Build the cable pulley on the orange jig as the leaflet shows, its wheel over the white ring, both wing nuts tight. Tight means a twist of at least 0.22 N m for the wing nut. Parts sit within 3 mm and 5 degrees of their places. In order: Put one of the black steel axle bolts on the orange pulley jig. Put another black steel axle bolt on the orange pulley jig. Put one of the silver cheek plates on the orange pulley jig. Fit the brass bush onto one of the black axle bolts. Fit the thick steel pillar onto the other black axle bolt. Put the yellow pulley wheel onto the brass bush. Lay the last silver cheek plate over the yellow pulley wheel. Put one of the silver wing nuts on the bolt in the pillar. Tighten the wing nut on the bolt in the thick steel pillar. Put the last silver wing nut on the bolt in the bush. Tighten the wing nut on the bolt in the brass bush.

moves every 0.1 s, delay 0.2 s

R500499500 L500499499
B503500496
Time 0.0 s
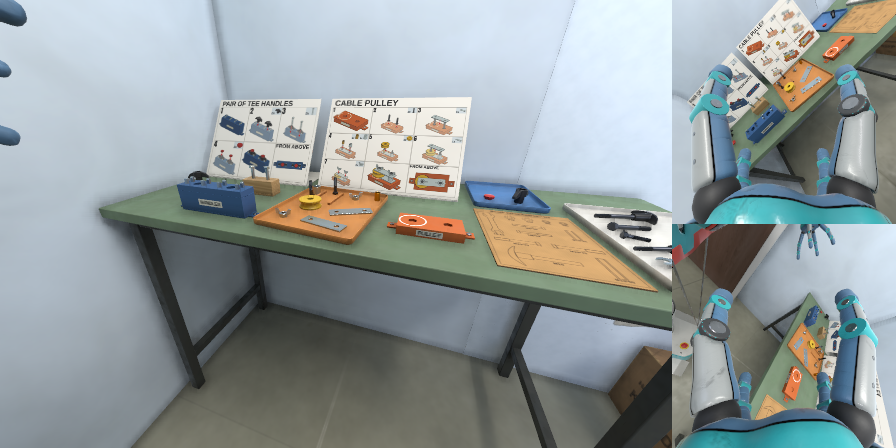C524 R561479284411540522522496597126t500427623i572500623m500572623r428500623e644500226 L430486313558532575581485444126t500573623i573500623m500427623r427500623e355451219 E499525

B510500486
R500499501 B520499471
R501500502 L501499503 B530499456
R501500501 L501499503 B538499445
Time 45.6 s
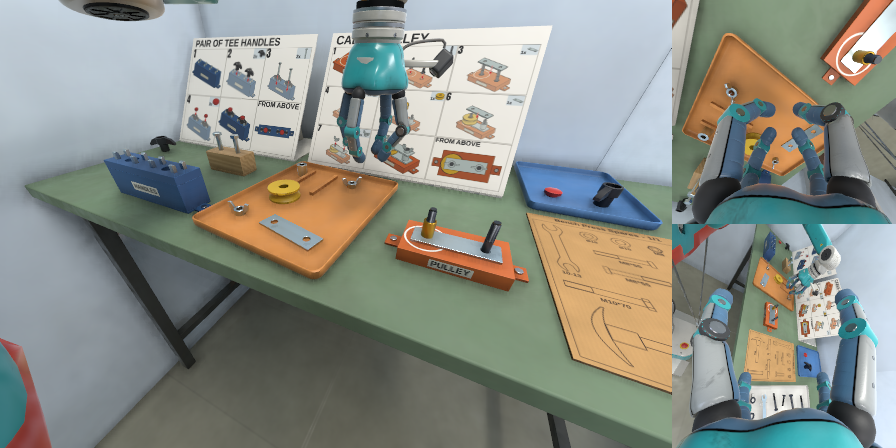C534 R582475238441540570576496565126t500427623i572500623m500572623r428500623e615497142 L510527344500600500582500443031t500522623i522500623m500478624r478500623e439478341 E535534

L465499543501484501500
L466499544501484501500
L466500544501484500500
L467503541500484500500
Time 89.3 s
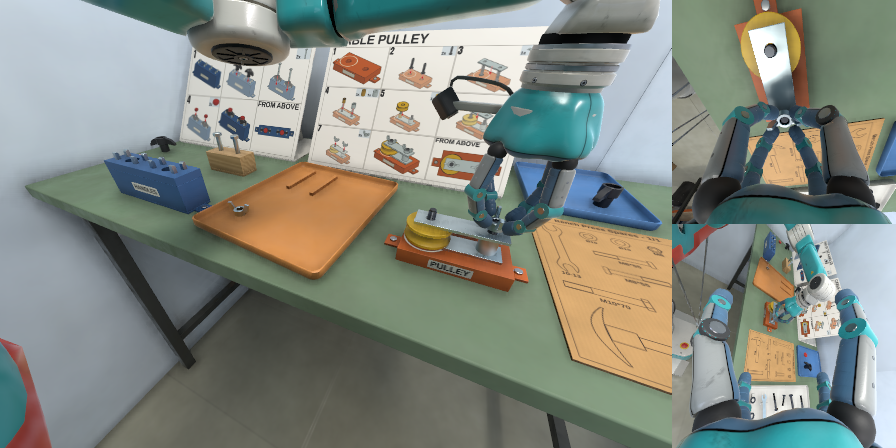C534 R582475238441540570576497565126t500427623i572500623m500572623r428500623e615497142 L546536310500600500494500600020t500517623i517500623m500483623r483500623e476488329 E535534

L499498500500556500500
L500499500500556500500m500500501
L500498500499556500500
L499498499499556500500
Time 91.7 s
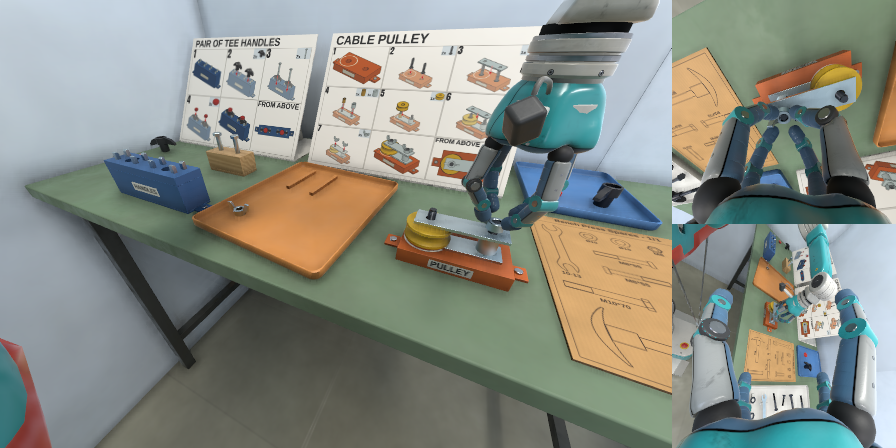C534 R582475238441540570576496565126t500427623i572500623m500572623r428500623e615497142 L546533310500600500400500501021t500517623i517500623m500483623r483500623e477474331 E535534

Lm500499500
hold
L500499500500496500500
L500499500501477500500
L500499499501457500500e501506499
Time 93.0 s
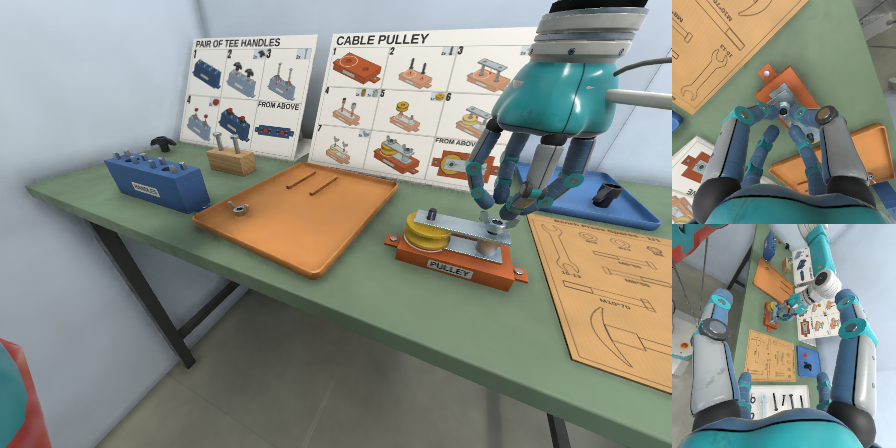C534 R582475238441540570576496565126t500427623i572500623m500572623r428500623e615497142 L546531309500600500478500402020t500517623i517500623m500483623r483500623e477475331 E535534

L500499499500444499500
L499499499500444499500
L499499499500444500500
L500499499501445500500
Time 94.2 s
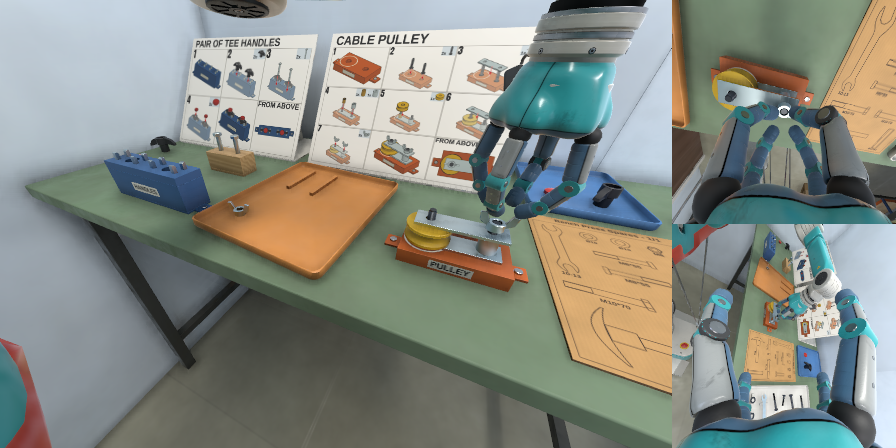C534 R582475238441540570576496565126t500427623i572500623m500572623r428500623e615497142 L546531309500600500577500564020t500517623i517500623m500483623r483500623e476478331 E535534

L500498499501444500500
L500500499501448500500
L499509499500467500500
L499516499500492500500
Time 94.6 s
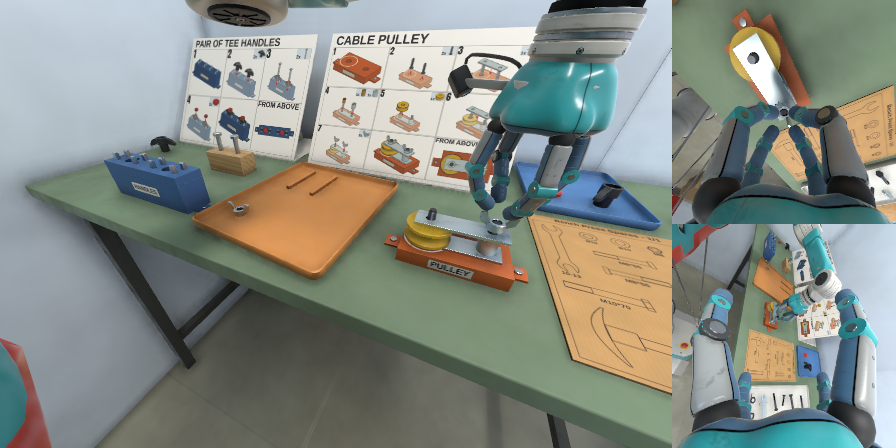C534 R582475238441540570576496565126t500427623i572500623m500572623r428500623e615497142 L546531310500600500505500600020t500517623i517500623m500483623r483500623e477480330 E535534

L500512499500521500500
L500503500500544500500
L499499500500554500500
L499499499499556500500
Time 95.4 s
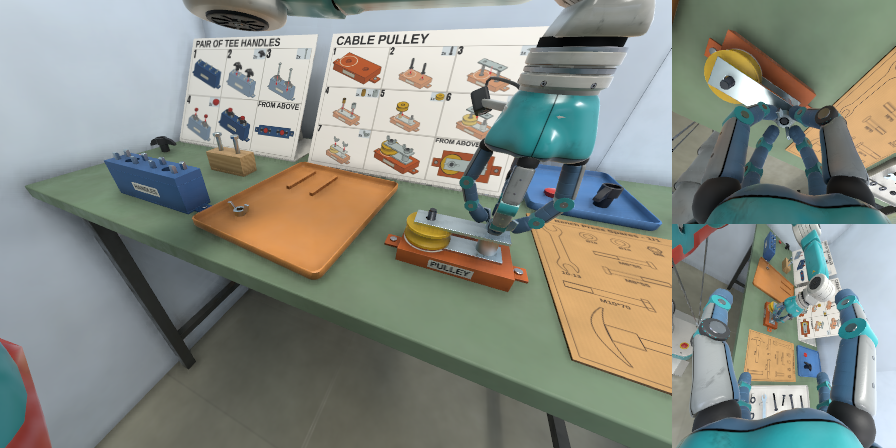C534 R582475238441540570576496565126t500427623i572500623m500572623r428500623e615497142 L546536309500600500565500576020t500517623i517500623m500483623r483500623e477481330 E535534

L500499499500556500500
L500499499499555500500r501500500
L499498500499556500500
L499499500500556500500
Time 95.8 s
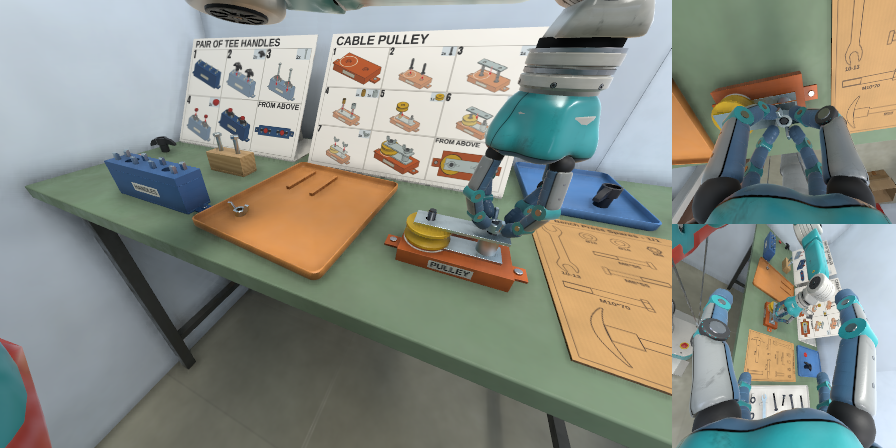C534 R582475238441540570576496565126t500427623i572500623m500572623r428500623e614497142 L546536309500600500600500503020t500517623i517500623m500483623r483500623e477479331 E535534

L500499500500556500500
L500498500500556500500
L499498500500556500500
L499499500500556501500
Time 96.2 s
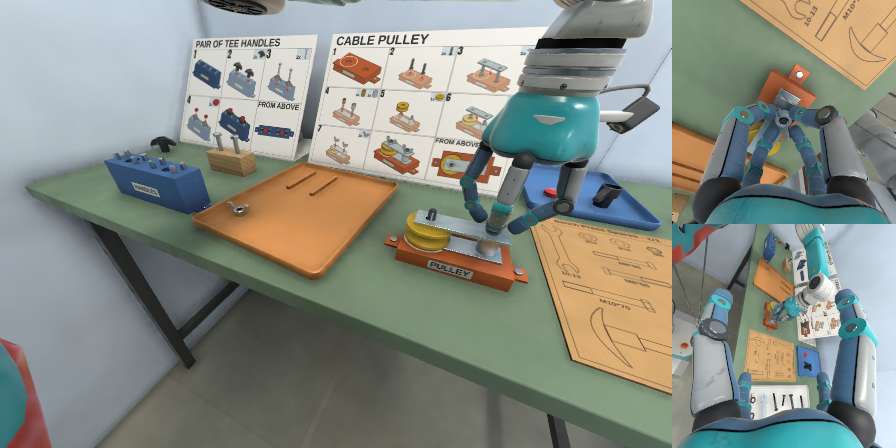C534 R582475238441540570576496565126t500427623i572500623m500572623r428500623e614497142 L546536309500600500570500428020t500517623i518500623m500483623r483500623e477477331 E535534

L500499499500556501500i499500500
L500498499499556500500
L500498499499556500500
L499499500500556500500i499500500
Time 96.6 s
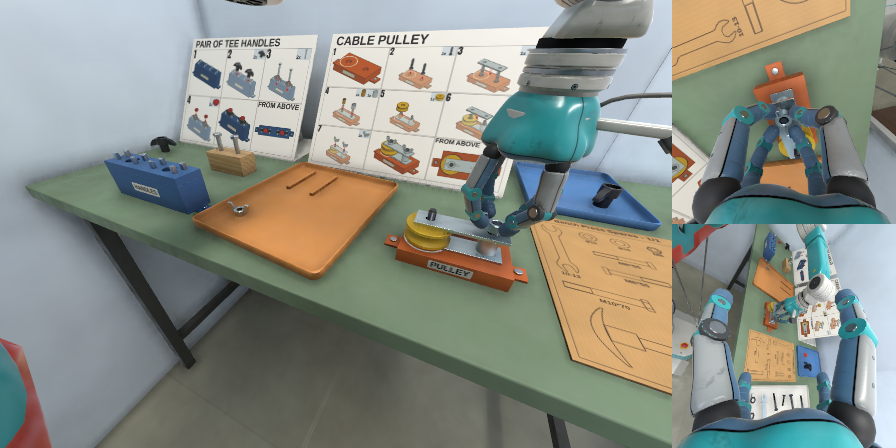C534 R582475238441540570576496565126t500427623i572500623m500572623r428500623e614497142 L546536310500600501494501400020t500517623i518500623m500483623r483500623e477476331 E535534

L500499499500556500500
L500498499500555501500
L500498500500555501500
L499497500499552500500
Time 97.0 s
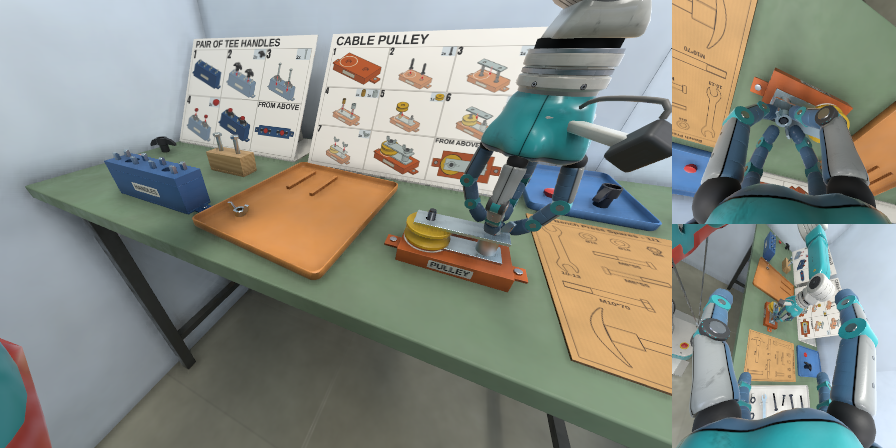C534 R582475238441540570576496565126t500427623i572500623m500572623r428500623e614497142 L546536310500600500422500437020t500517623i518500624m500483623r483500623e477474331 E535534

L499489500499533500500
L499482499500513500500i498500499
L500486499
Li499500499
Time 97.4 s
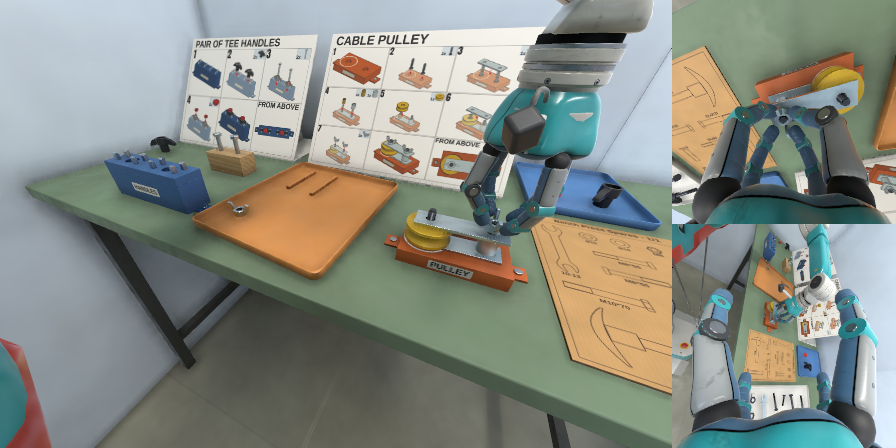C534 R582475238441540570576496565126t500427623i572500623m500572623r428500623e614497142 L546534310500600500400500501020t500517623i518500624m500483623r483500623e477473331 E535534

L499498500
Li501500500
L499499499500496500500
L500499499500477500500
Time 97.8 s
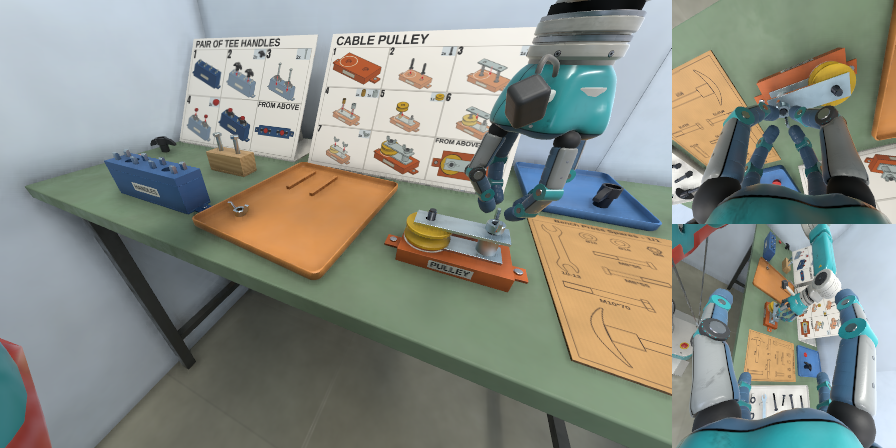C534 R582475238441540570576496565126t500427623i572500623m500572623r428500623e614497142 L546531310500600500400500503020t500517623i516500623m500483623r483500623e477471331 E535534

L500499500500456500500
L500499500501446500500
L499499500501445500500e500504500
L499499499500445499500
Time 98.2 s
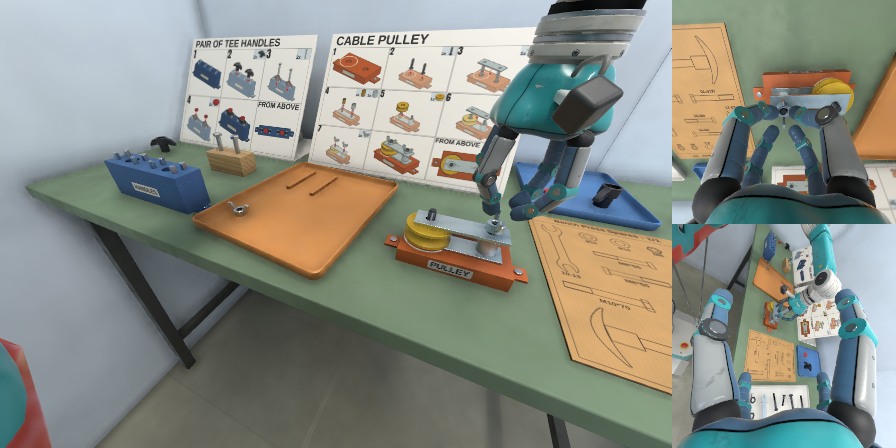C534 R582475238441540570576496565126t500427623i572500623m500572623r428500623e614497142 L546531310500600500408500460020t500517623i517500623m500483623r483500623e477471331 E535534

L500499499500444499500
L500498500501444500500
L500498500501445500500
L500498499501444500500
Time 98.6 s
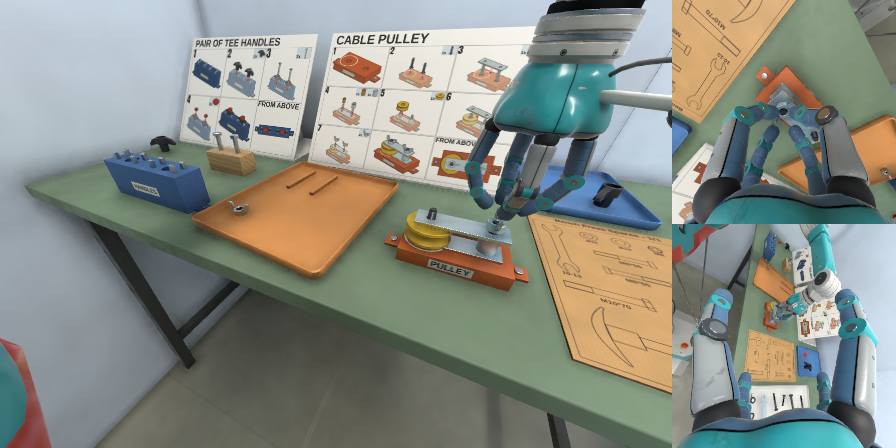C534 R582475238441540570576496565126t500427623i572500623m500572623r428500623e615497142 L546531309500600500467500406020t500517623i517500623m500483623r483500623e477472331 E535534

L499499499500444499500
L499499499500445499500
L499499500500445500500
L500499500501444500500
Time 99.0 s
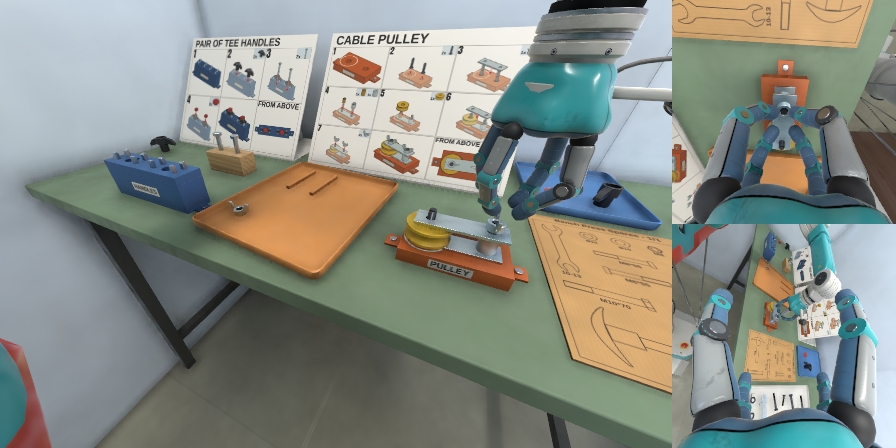C534 R582475238441540570576496565126t500427623i572500623m500572623r428500623e615497142 L546531310500600500547500412020t500517623i517500623m500483623r483500623e477473331 E535534

L500499499501444500500
L500499499500445500500
L500499499500444499500
L499498499501444499500
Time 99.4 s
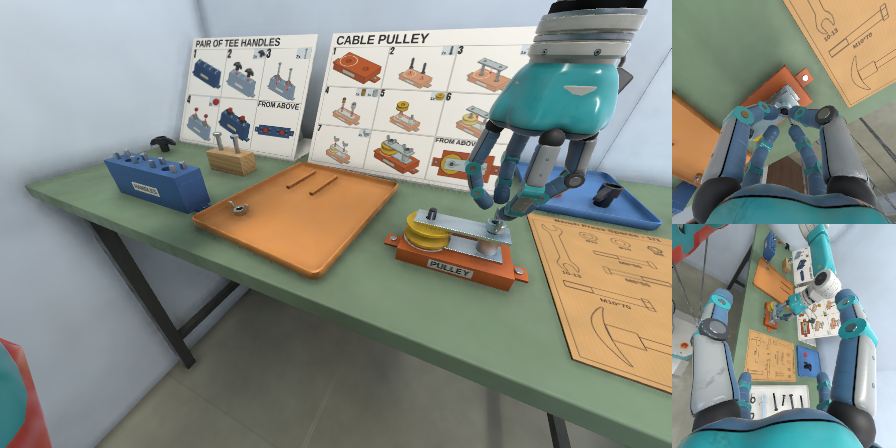C534 R582475238441540570576496565126t500427623i572500623m500572623r428500623e615497142 L546531310500600500597500475020t500517623i517500623m500483623r483500623e477473331 E535534

L499498499501444500500
L500499500500445500500
L500499500500445500500
L499499500501444500500
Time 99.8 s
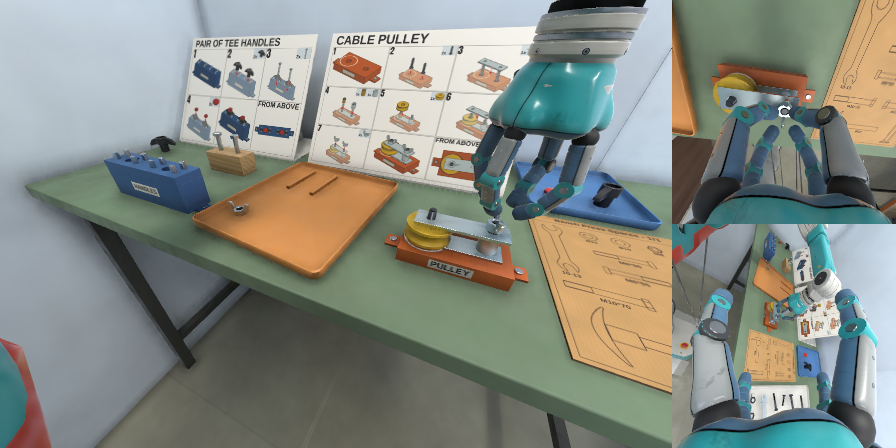C534 R582475238441540570576496565126t500427623i572500623m500572623r428500623e615497142 L546531309500600500584500555020t500517623i517500623m500483623r483500623e477474331 E535534

L499498499501444500500
L500498499500445500500
L500500499500448499500
L500509499500467500500
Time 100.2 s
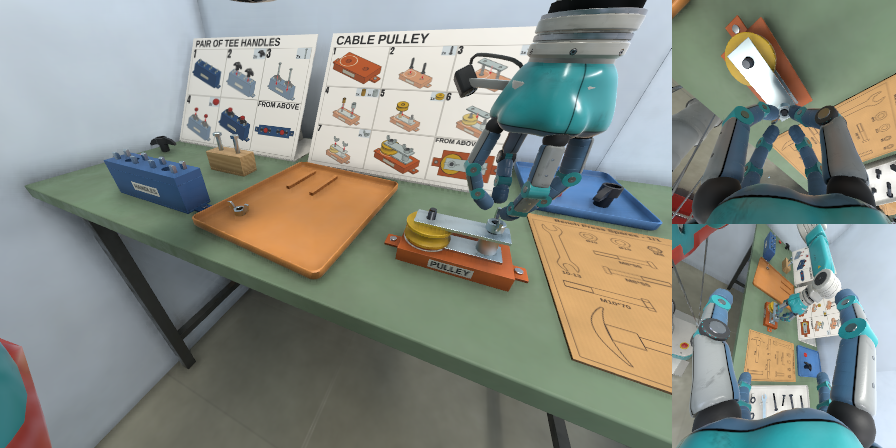C534 R582475238441540570576496565126t500427623i572500623m500572623r428500623e615497142 L546531310500600500516500599020t500517623i517500623m500483623r483500623e477475331 E535534

L499516499500492500500
L500512500500521500500
L500504500500544500500
L499499499500554500500
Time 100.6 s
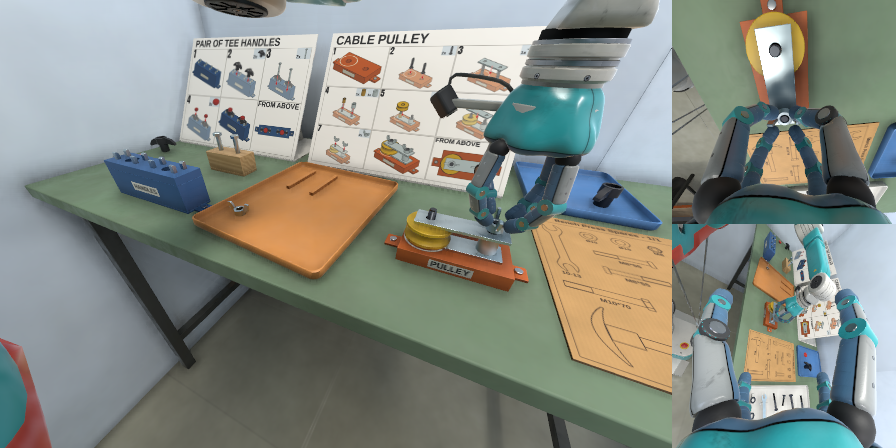C534 R582475238441540570576496565126t500427623i572500623m500572623r428500623e615497142 L546536309500600500483500599020t500517623i517500623m500483623r483500623e477478331 E535534

L499499499500555500500t500501500
L500499500500555500500
L500499500500556500500
L499499500500556500500
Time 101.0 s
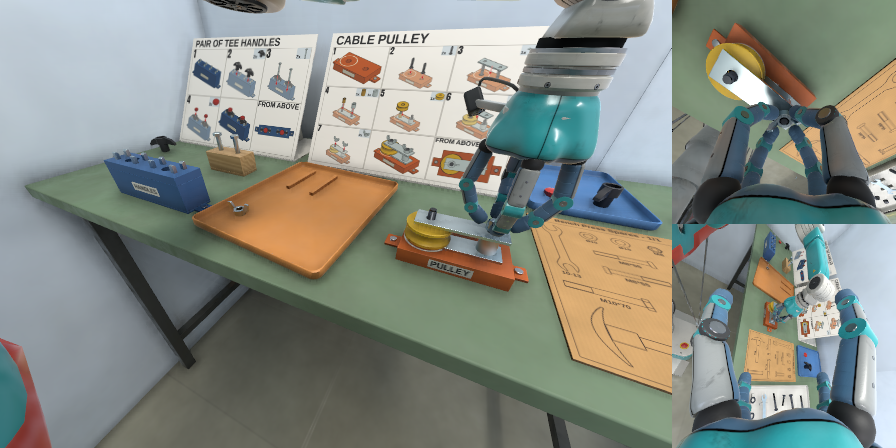C534 R582475238441540570576496565126t500427623i572500623m500572623r428500623e615497142 L546536309500600500557500582021t500517623i517500623m500483623r483500623e477477331 E535534

L499498500499556500500
L500498499499556501500
L500499499500555500500t500499500
L500499499500556500500
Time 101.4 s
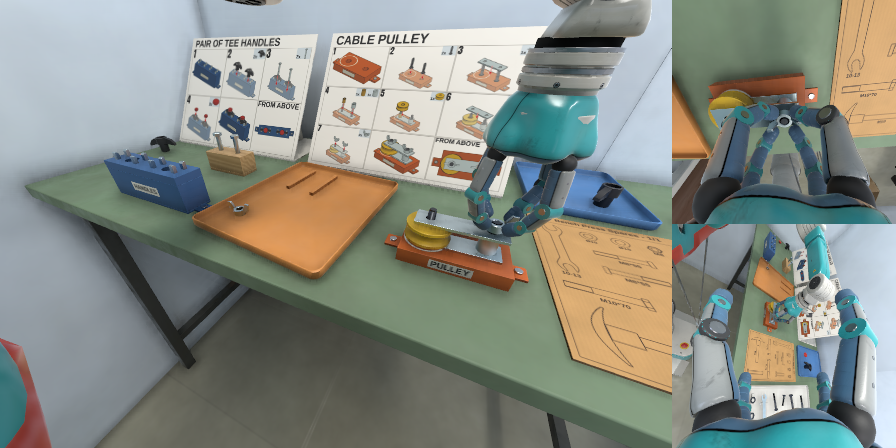C534 R582475238441540570576496565126t500427623i572500623m500572623r428500623e615497142 L546536310500600500597500523021t500518623i517500623m500483623r483500623e477476331 E535534

L499498500500556500500
L499499500500556500500
L499499500500556500500
L500498499499556500500
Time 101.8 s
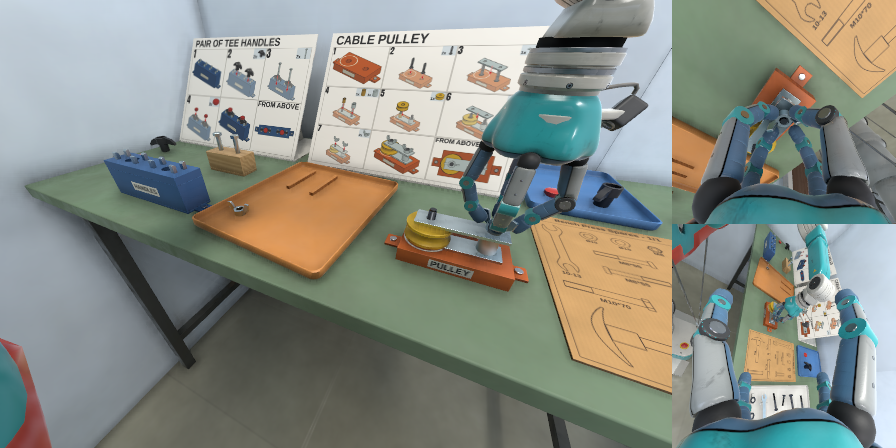C534 R582475238441540570576496565126t500427623i572500623m500572623r428500623e615497142 L546536310500600500577500436021t500517623i517500623m500483623r483500623e477475331 E535534

L500499499499555501500
L499499499500555500500
L499498499500556500500
L499498500500556500500
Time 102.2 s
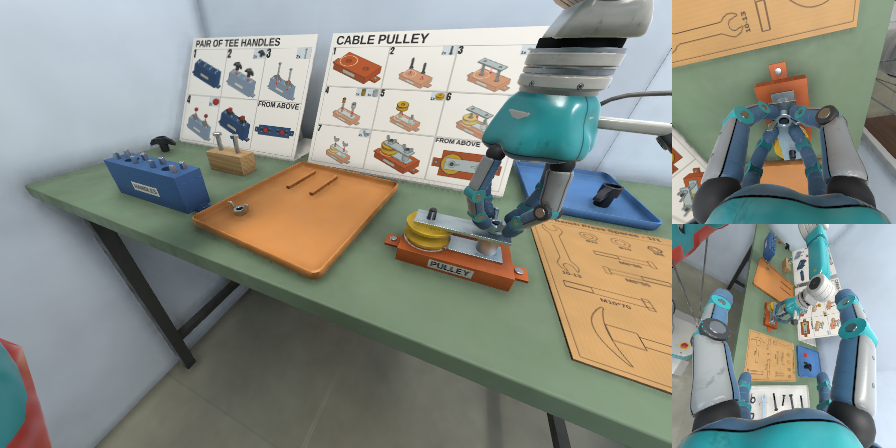C534 R582475238441540570576496565126t500427623i572500623m500572623r428500623e615497142 L546536309500600500505500400021t500517623i517500623m500482623r483500623e477474331 E535534

L500499500500556501500
L500499500500556501500m500501500
L500498499499556500500
L499498500499556500500t500499499
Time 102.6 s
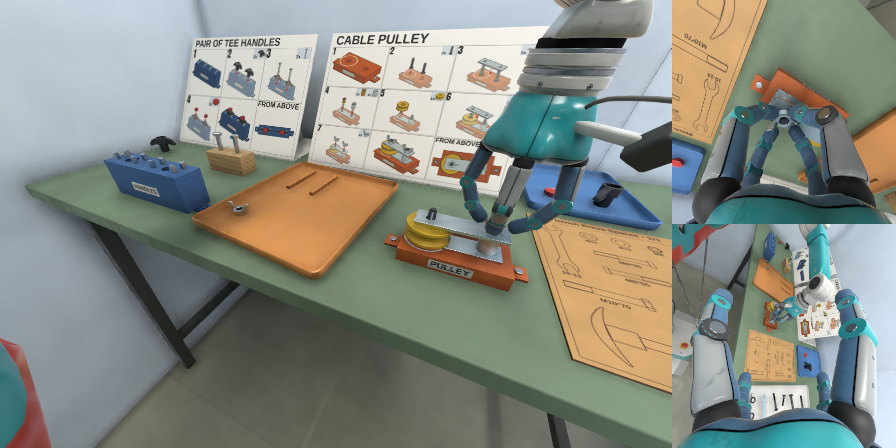C534 R582475238441540570576496565126t500427623i572500623m500572623r428500623e615497142 L546536309500600500430500429021t500517623i517500623m500482623r483500623e477473331 E535534

L499497500500552500500
L500489499500532500500
L500482499500512500500
L499486500m500502499
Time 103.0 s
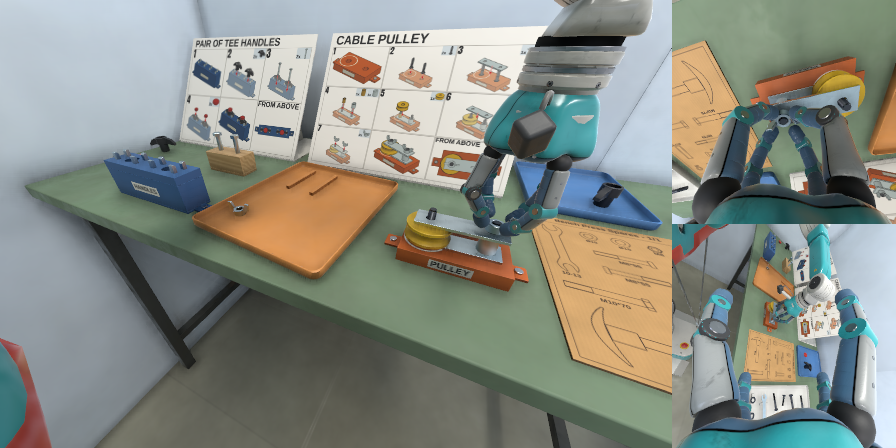C534 R582475238441540570576496565126t500427623i572500623m500572623r428500623e615497142 L546536310500600500400500492022t500517623i517500623m500482624r483500623e477472331 E535534

L499494500m500501499
Lt500500501
Lt500501501m500499500
L500499499500496500500
L500499500500477500500
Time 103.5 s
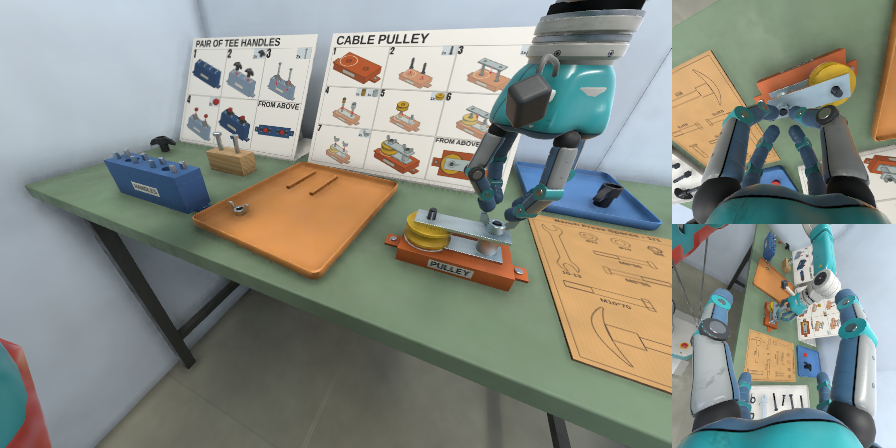C534 R582475238441540570576496565126t500427623i572500623m500572623r428500623e615497142 L546531309500600500400500502019t500517623i517500623m500484623r483500623e477469331 E535534

L500499500500456500500
L499499499501446500500
L499499499501445500500
L500498499501445499500
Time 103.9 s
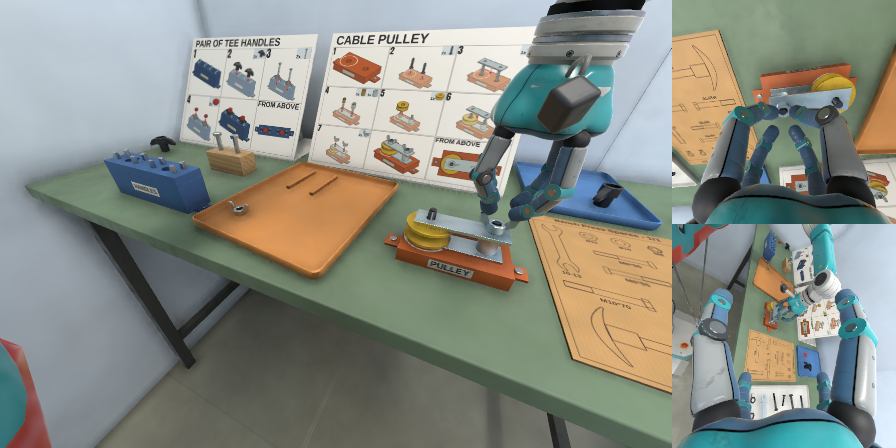C534 R582475238441540570576496565126t500427623i572500623m500572623r428500623e615497142 L546531310500600500405500469021t500517623i517500623m500483623r483500623e477470331 E535534

L500498500500444499500
L499499500500444500500
L499499500500444500500
L500499499501444500500
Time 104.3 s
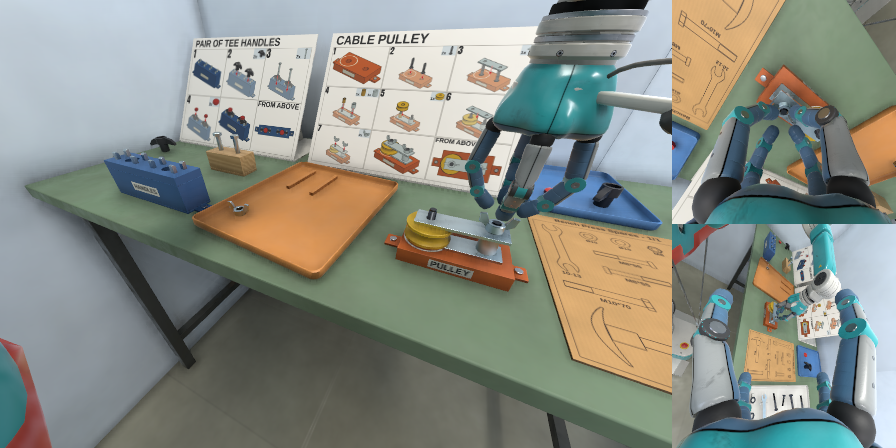C534 R582475238441540570576496565126t500427623i572500623m500572623r428500623e615497142 L546531309500600500458500409021t500517623i517500623m500483623r483500623e477470331 E535534

L500498499501444499500
L500498499501444499500
L499499500500445500500
L499499500500445500500
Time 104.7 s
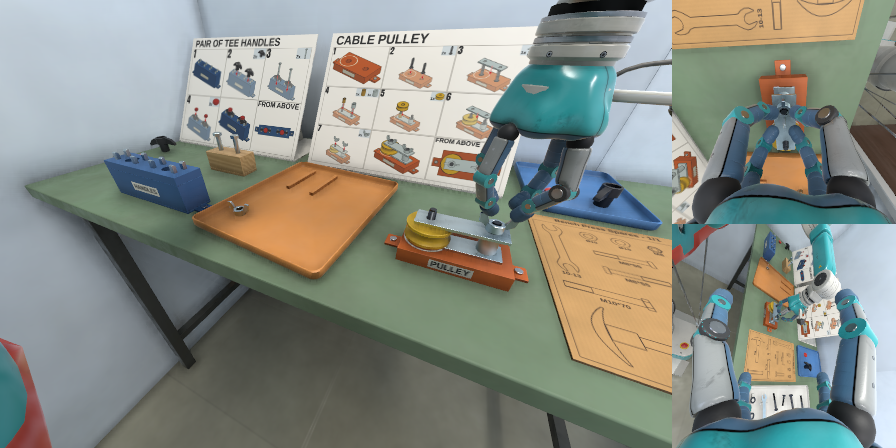C534 R582475238441540570576496565126t500427623i572500623m500572623r428500623e615497142 L546531309500600500539500408021t500517623i517500623m500483623r483500623e477470331 E535534

L500499499500444500500
L500498499501444500500
L499499499501445500500
L499499500501445499500
